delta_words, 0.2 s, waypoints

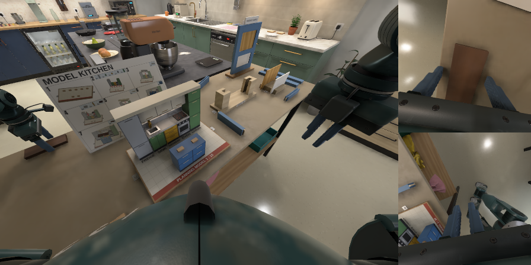R 265 233 201, 0 100 1, 49 1 -87, 16. L -646 447 360, -1 100 -1, 64 0 -77, 82. Base. Head 0 47. Camera 465, 0 73 68, 100 0 0

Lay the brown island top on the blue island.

R right 0 L down 4 tipaway 0 B500500500
